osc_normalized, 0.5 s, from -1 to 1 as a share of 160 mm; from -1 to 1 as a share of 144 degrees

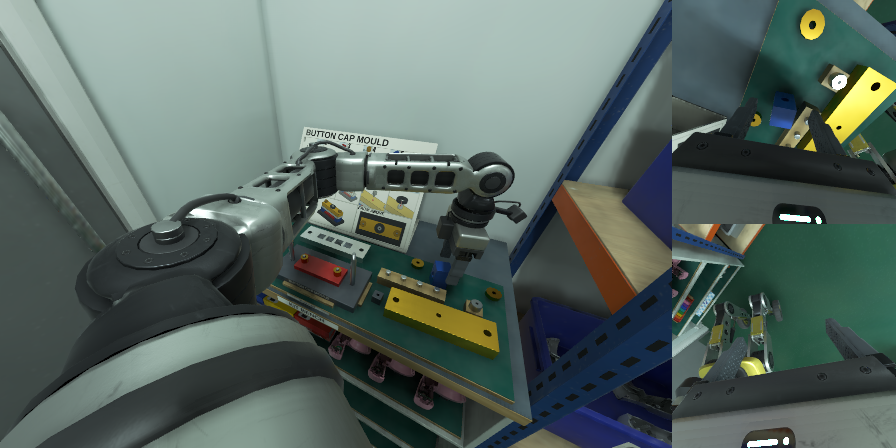R 200 -299 1053, 0 0 -100, 0 -100 0, 110. L 479 239 896, 0 0 -100, -71 -70 0, 72. Base. Head 58 35. Camera 87 75 1251, 43 69 -58, 85 -53 0

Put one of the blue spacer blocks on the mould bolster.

[0.000, 0.000, 0.000, 0.000, 0.000, 0.000, -1.00, -0.039, 0.043, -0.030, -0.120, -0.121, 0.004, 0.21, 0.000, 0.000, 0.000, 0.000, 0.000]
